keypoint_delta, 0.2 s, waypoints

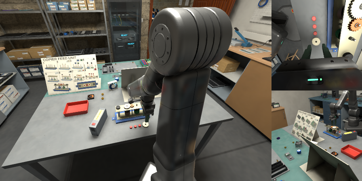R 60 551 460, 0 100 0, -22 0 97, 38. Base. Camera 625, 0 61 80, 100 0 0

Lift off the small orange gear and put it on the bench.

R489455511499500499499501499 B500500500
